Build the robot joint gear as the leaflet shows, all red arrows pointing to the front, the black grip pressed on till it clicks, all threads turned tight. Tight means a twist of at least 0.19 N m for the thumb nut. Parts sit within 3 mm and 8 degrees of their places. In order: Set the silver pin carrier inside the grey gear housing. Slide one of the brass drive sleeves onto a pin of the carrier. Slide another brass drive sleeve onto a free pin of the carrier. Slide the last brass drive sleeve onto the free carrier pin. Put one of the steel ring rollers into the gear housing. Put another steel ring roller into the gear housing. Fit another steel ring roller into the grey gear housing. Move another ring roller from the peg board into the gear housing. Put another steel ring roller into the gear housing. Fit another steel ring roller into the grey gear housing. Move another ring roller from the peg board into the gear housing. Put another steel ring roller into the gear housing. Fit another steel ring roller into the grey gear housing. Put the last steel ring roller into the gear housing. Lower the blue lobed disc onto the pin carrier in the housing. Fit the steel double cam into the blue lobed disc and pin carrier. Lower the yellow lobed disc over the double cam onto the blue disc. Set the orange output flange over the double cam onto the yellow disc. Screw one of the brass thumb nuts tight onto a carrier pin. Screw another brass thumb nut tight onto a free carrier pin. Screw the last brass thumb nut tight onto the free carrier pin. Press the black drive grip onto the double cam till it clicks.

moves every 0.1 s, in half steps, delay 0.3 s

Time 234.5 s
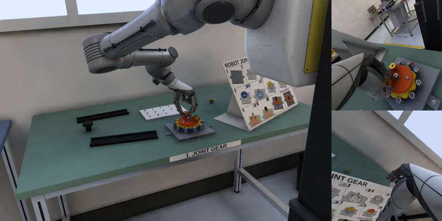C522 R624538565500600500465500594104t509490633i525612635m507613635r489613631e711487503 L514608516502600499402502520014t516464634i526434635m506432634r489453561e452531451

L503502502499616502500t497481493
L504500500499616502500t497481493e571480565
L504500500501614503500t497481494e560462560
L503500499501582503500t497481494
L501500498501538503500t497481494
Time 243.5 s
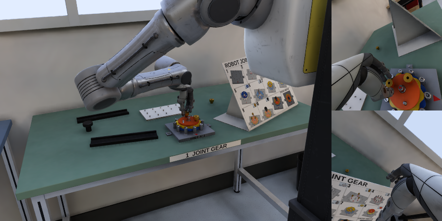C522 R623538564500600500465500594104t509490633i525612635m507613635r489613631e711487503 L514606516500600498458499409024t515470634i526429636m507429635r489456570e452553422

L504500498501384503500e640570542
L505500496500408504500
L502498497500452504500
hold
L498498496
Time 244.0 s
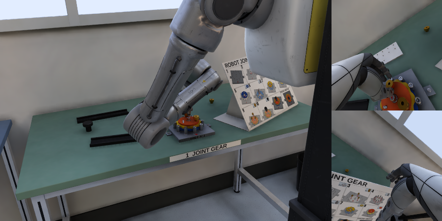C522 R624538565500600500465500594104t509490633i525612635m507613635r489613631e711487503 L515606516502600500558499419025t515470634i526429636m507428635r489457571e484580422

hold
hold
L501502498t500498500i499504500m500501500
L501508498t501495500i499505499m500505500
L499506497500506500500
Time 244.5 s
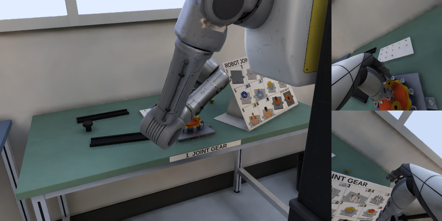C522 R623538565500600500465500594104t509490633i525612635m507613635r489613631e711487503 L515606516500600500574500432025t515470634i526429636m507428635r489457571e492582425

L499502497500518500500m500505500
L498500496500554500500t501492498i500505499m500502499r500500499e433476480
L498500496500592500500t501484495i499509498m500505497r500500497
L496500495501610498500t502477491i498512496m500509495e369430468
L496498495499614497500t502478492r500500497
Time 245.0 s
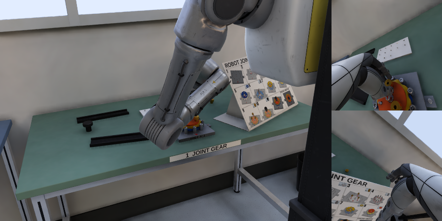C522 R624538565500600500465500594104t509490633i525612635m507613635r489613631e711487503 L515607517499600500570500428018t516467635i525432635m507432636r489457571e490582424

L497498498499616497500t502478492i498512496m500510496r500500497
L496498500499616497500t502479492r500500497
L497498498499616497500t502478492r500500497
L496498500499614497500t502478492r500499497
L495498501499610497500t502478492r500499497
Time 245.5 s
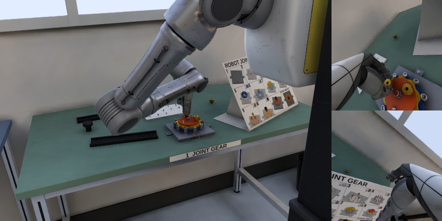C522 R623538564500600500465500594104t509490633i525612635m507613635r489613631e711487503 L515608516498600499483499401015t516464634i526434635m507432634r489457567e460563420

L495498501499604497500t502478492r500499497
L496498502498606499500t502478492r500499498e519438599
L498496503497612498500t502479492r500499498
L501496503497616498500t502479493r500498499
L502496504498616499500t502479492
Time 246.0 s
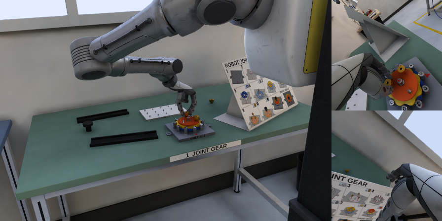C522 R624538565500600500465500594104t509490633i525612635m507613635r489613631e711487503 L514608516498600501408499461015t516464634i526434635m507432634r489455562e444530439

L503496502498616499500t502479493
L503496502497616501500t502479493i497512496e580490593
L504496500499616502500t502479492
L504496500501616503500t502479492
L504496500501616503500t502479493e567488560
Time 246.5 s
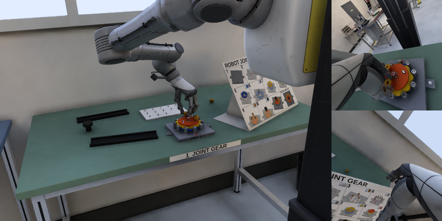C522 R623538565500600500465500594104t509490633i525612635m507613635r489613631e711487503 L514608517500600501419500559015t516464634i526434635m507432634r489453560e458527462

L505496499498614503500t502479493
L505496499498580503500t502479493
Lt502479493
L502496497500508500500t501479493m500510497
Lt501480493m500509497
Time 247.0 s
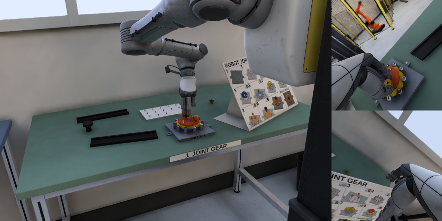C522 R624538565500600500465500594104t509490633i525612635m507613635r489613631e711487503 L514608517501600500509500600015t516464634i526434635m507432635r489453560e474524478

Lt501481493i498512496
Lt501482494i498511497m499508497
Lt501486496i498508498m499506498
L503496499502500501500t500495499i499503499m500502499
L504496498502498501500t500501500i500500499m501500500
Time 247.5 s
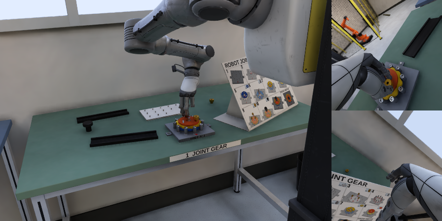C522 R623538565500600500465500594104t509490633i525612635m507613635r489613631e711487503 L515608517500600500524500597015t516465634i526434636m507432635r489453560e476524479

L502494497m501500500
L501492498500492500500t500501500i499500500m500499500
L500490500500456500500i499500500
L498492499500414500500t500502500i499498500m500497500e474508478
L495496497501390498500e453508461
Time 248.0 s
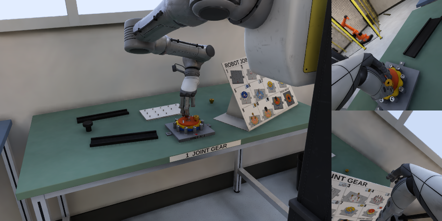C522 R624538565500600500465500594104t509490633i525612635m507613635r489613631e711487503 L515607517500600500523500597019t516467634i526432636m507431635r489453560e476523479

L495498497501384498500t500502500i500499499m500499500
L496498495501384498500
L497498494501384498500e432510426
L499498495501384498500t500501500r500502505
L498498496503386499500r500501506
